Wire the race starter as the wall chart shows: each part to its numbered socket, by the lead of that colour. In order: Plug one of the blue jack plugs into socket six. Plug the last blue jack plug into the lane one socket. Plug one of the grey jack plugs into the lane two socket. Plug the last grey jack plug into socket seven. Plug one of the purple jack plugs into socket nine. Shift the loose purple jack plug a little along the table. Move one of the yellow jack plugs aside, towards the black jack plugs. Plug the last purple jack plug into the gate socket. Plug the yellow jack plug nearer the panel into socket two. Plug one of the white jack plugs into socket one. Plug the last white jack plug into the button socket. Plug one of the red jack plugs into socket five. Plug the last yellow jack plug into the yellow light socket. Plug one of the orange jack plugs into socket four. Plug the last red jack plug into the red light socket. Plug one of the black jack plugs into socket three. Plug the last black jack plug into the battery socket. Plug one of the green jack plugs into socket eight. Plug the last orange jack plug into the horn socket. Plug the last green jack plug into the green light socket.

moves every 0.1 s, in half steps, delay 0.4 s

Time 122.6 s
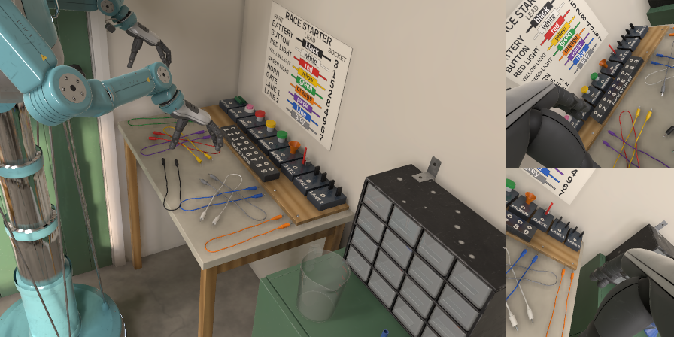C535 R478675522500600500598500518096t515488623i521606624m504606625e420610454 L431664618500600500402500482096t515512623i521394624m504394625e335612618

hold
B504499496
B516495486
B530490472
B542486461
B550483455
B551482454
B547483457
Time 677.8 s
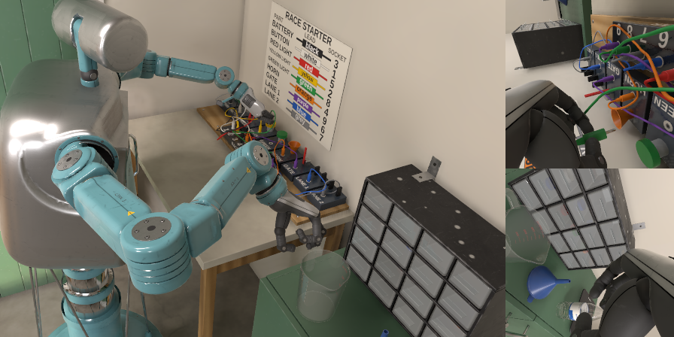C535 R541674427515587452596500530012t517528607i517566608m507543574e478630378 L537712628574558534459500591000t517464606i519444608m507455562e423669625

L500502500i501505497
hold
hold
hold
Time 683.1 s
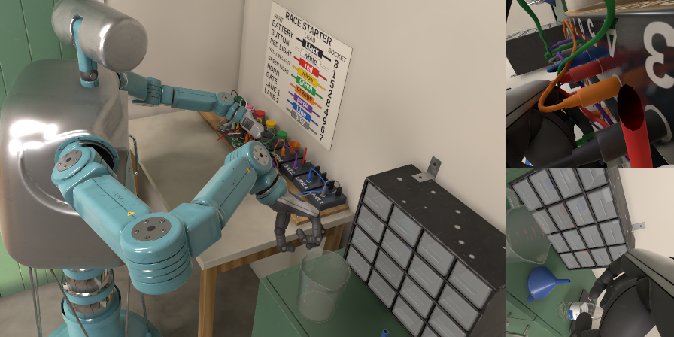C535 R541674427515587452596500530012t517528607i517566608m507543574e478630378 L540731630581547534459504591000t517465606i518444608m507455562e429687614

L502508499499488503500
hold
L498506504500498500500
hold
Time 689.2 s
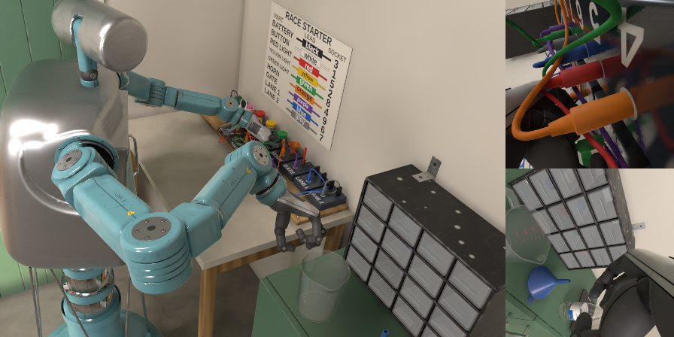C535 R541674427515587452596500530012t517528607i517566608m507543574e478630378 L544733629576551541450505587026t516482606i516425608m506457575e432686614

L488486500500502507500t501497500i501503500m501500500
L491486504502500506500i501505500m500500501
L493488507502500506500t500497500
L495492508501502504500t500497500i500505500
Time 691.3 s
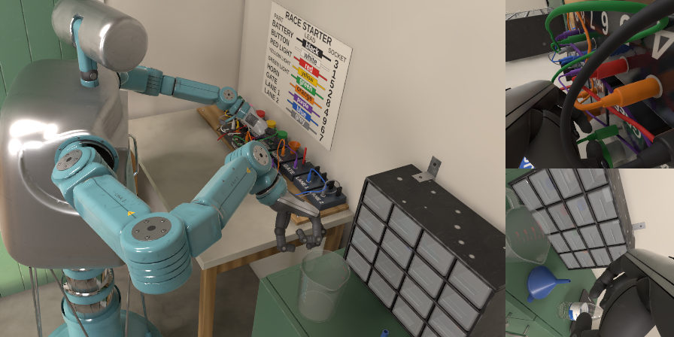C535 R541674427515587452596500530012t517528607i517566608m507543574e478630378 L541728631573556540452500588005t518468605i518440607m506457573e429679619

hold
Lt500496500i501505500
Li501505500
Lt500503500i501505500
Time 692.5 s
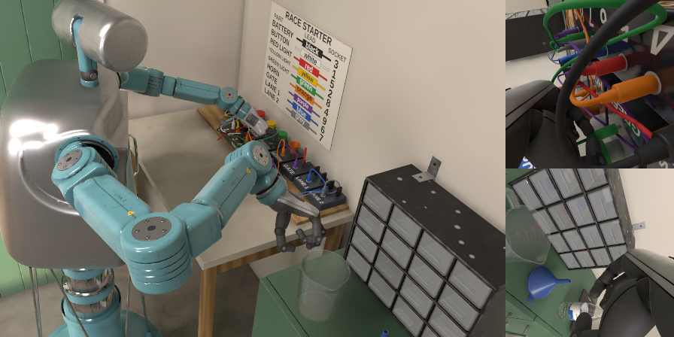C535 R541674427515587452596500530012t517528607i517566608m507543574e478630378 L541728631573556540452500588000t518465606i519445608m506456572e429679619

L502504499m500500497
L500510500
L499516498t502484491m500500497
L498518497
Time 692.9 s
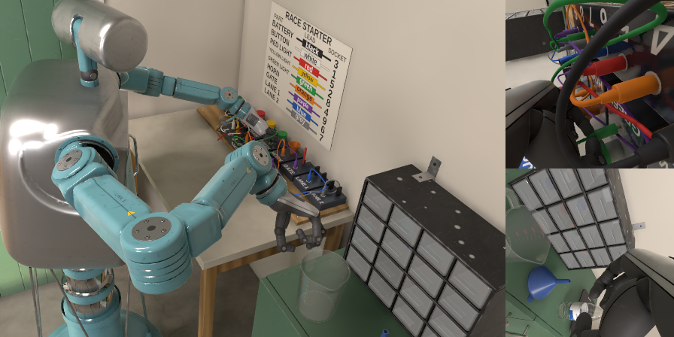C535 R541674427515587452596500530012t517528607i517566608m507543574e478630378 L541728631573556540452500588000t518464606i519445609m506456568e429679619

L494522499m500499498
L494526499t503487493
L493530497i503512493
L491532497
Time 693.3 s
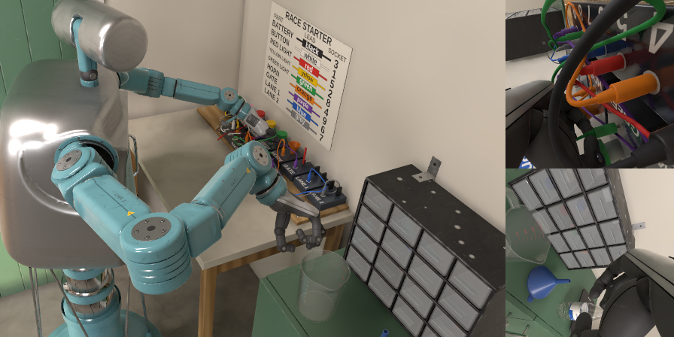C535 R541674427515587452596500530012t517528607i517566608m507543574e478630378 L542729631573555540452500588000t517462604i519448606m506456565e430680618

L491534497501500504500
L491538497
hold
L489538498
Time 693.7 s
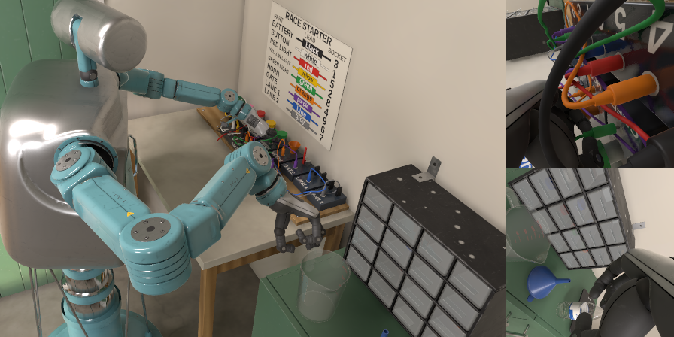C535 R541674427515587452596500530012t517528607i517566608m507543574e478630378 L542729631573555540452501588000t516461604i520449605m506455563e430681618

hold
hold
L490534499
L492532503
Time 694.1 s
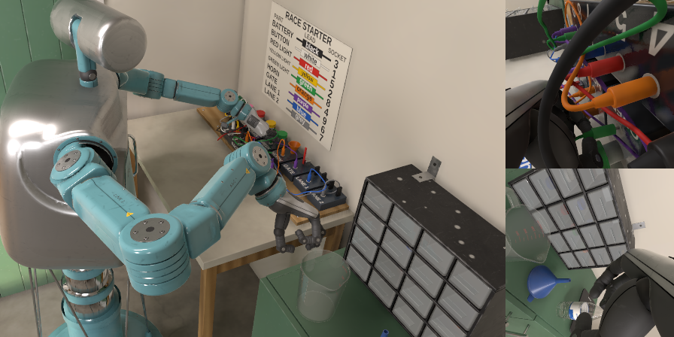C535 R541674427515587452596500530012t517528607i517566608m507543574e478630378 L542729631573555540451501587000t516461604i520449605m506455563e431681617

L493530504
L496530505
L496530505
hold
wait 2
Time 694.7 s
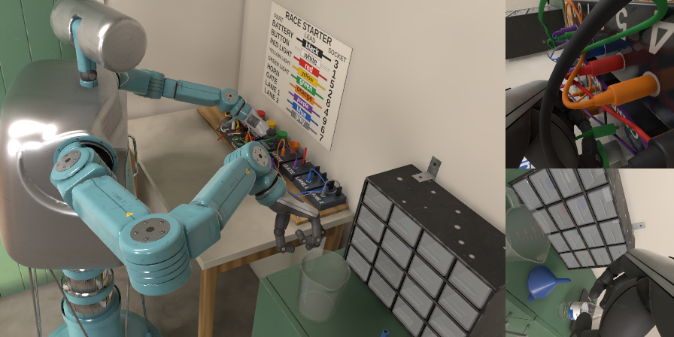C535 R541674427515587452596500530012t517528607i517566608m507543574e478630378 L542729631573556540451501587000t516461604i520449605m506455563e431681617

hold
L493526504
L494522506
L495520508
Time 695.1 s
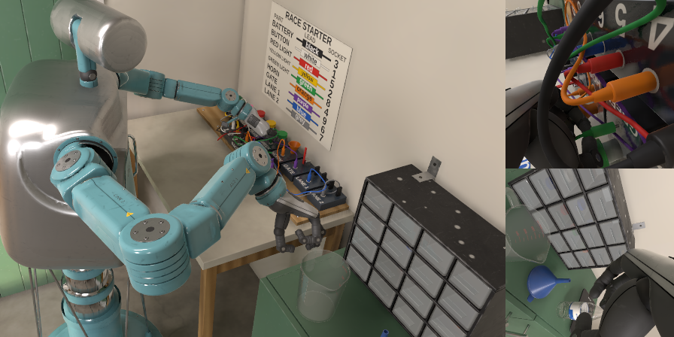C535 R541674427515587452596500530012t517528607i517566608m507543574e478630378 L542729631573556540451501587000t516460604i520449605m506455563e431681617

hold
L495518503
hold
Lt503488494
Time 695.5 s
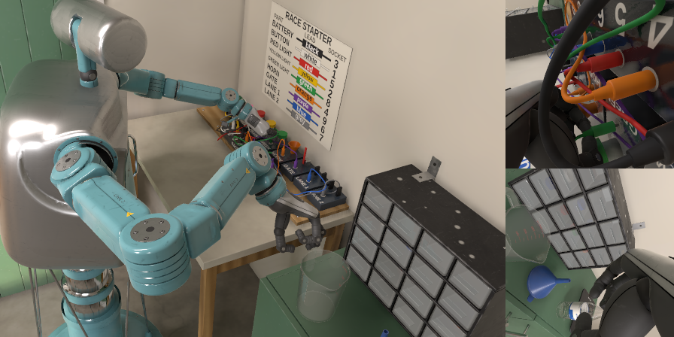C535 R541674427515587452596500530012t517528607i517566608m507543574e478630378 L542729632573556540452501587000t516460604i520449605m506455563e431681617

hold
hold
L496520501i503512493
L494522499t503488493
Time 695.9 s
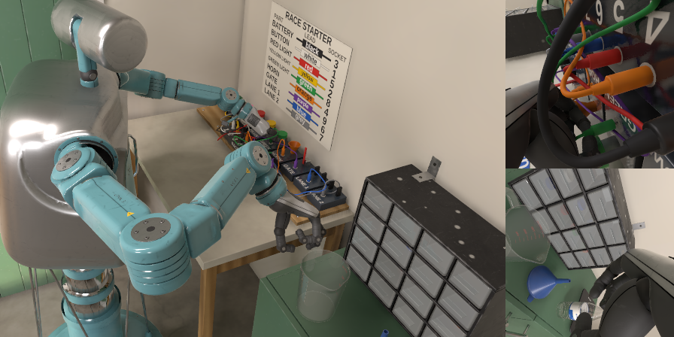C535 R541674427515587452596500530012t517528607i517566608m507543574e478630378 L542729632573556540452500588000t517460604i520449605m506455563e432681617

L493524500e499504498
L493528500e499504498
L493530500
L492532498
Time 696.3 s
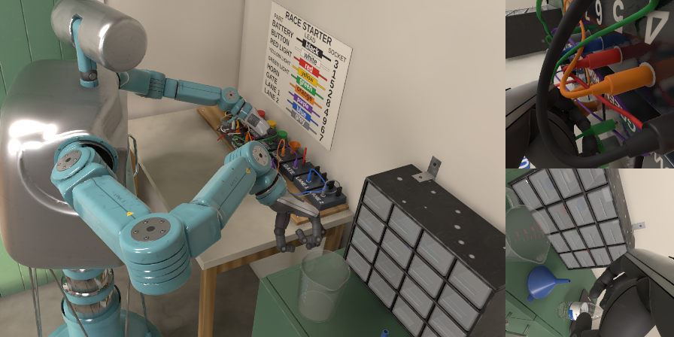C535 R541673427515587452596500530012t517528607i517566608m507543574e478630378 L542729632573556540452500587000t517459604i519449606m506455563e432681617

hold
hold
hold
L493534500
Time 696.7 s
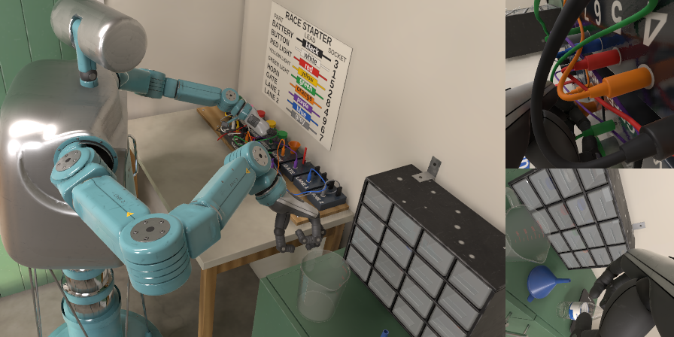C535 R541674427515587452596500530012t517528607i517566608m507543574e478630378 L542729632573555540451501587000t517459604i519449606m506455563e432681617

hold
L491536501
L489536502
L489530498t504487492i503513492
L488524496i503514492
L488524496
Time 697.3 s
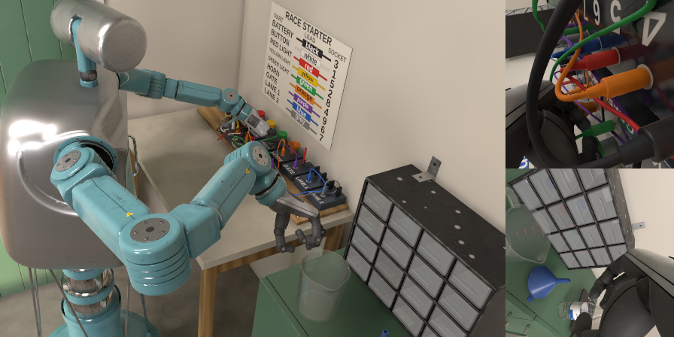C535 R541674427515587452596500530012t517528607i517566608m507543574e478630378 L542730632573555540451501587000t516459604i519449606m506455563e432681617

L488526496t504486491i503514491
Lt504485491i503514490
hold
hold
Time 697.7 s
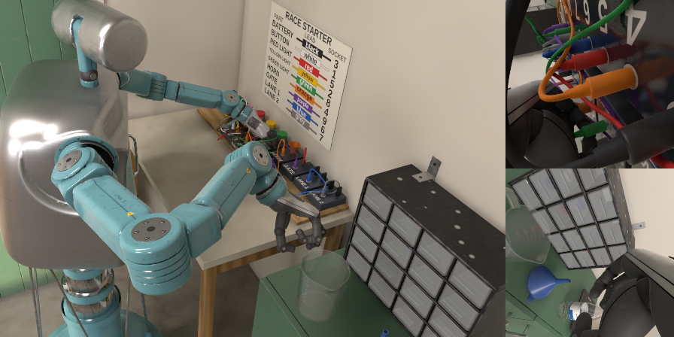C535 R541674427515587452596500530012t517528607i517566608m507543574e478630378 L543732633573556540451500587000t516459605i519449607m506455562e433682616

L493520497t504485490
L499514498
L499506498
L500498500
L499490498
L498486497
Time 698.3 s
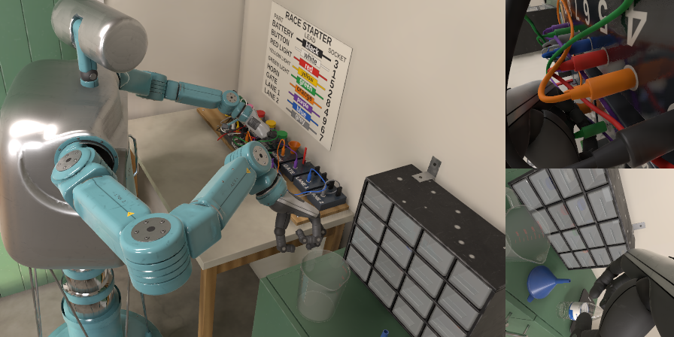C535 R541674427515587452596500530012t517528607i517566608m507543574e478630378 L543732633572556540451500587000t516459606i519450608m506455561e433682616

L498488497t503491494i502508493m500501503
L497492499t502495497i500502497m500502507
L496498498t502506500i499491500m500502508
L496500498t501502501i499496501m500500509
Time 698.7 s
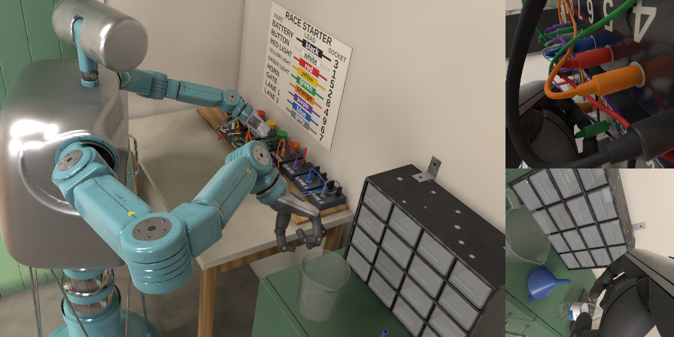C535 R541674428515587452596500530012t517528607i517566608m507543574e478630378 L543731632572556540452499588000t516459606i520450608m506455562e433681617

L492504495t501507501i499492501m500499507
L488508493t501511502i499489500m499498506
L491512494t501512501i499489498m499499505
L496510498t500506500i499494499
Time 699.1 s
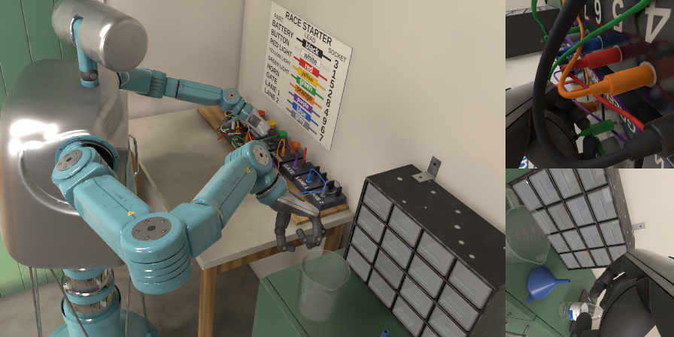C535 R541673427515587452596500530012t517528607i517566608m507543574e478630378 L543729632572556540452500588000t517461606i519445607m507458569e432680618

Lt500500499i499500500
Li500502501
hold
Lm500500499
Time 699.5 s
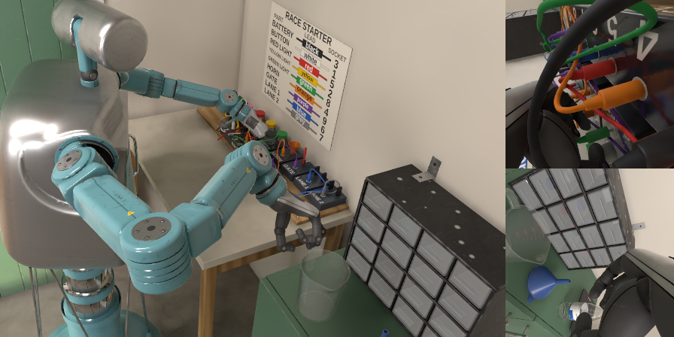C535 R541674427515587452596500530012t517528607i517566608m507543574e478630378 L541731631572556540452500588013t518473608i518433607m506456576e430680618

Lm501500499
Lm501500499
Lt500498500i500503500m500500498
L501502502t500496500i501505500
Li501506500
Lt500497500i501506500
